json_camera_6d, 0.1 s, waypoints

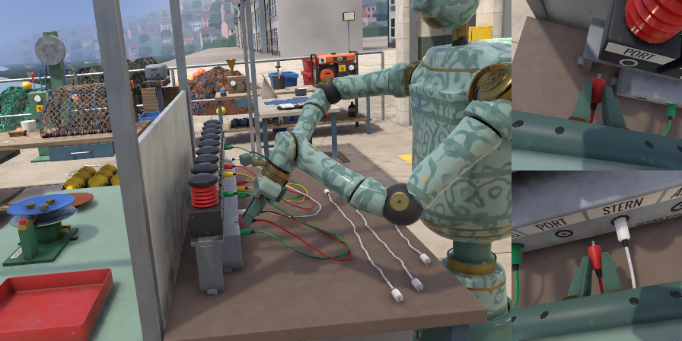R 5 128 1602, -51 84 19, -5 -25 97, 16. L -22 119 1224, -51 84 20, -6 -26 96, 16. Base. Camera 593, -7 -96 -25
{"right": {"position": [0.005, 0.128, 1.602], "rotation": [-0.857, -0.485, -0.173, -0.055, -0.248, 0.967], "gripper": 0.016}, "left": {"position": [-0.022, 0.119, 1.224], "rotation": [-0.857, -0.482, -0.180, -0.056, -0.260, 0.964], "gripper": 0.016}, "base": [0.000, 0.000, 0.000]}

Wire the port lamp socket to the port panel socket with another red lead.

{"right": {"position": [-0.001, 0.144, 1.573], "rotation": [-0.857, -0.487, -0.167, -0.048, -0.249, 0.967], "gripper": 0.000}, "left": {"position": [-0.037, 0.118, 1.255], "rotation": [-0.857, -0.481, -0.182, -0.058, -0.260, 0.964], "gripper": 0.000}, "base": [0.000, 0.000, 0.000]}
